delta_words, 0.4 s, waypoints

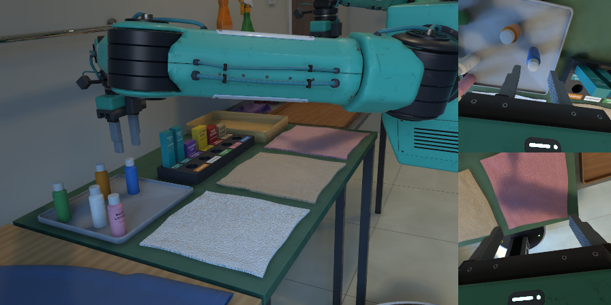R 269 184 1269, 0 100 0, 57 0 82, 110. L -251 295 936, 0 100 0, 48 0 88, 46. Base. Camera 1173, -2 33 94, 100 6 0

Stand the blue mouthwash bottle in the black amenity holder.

R right 0 L left 2 down 15 near 2 tipaway 0 B500500500
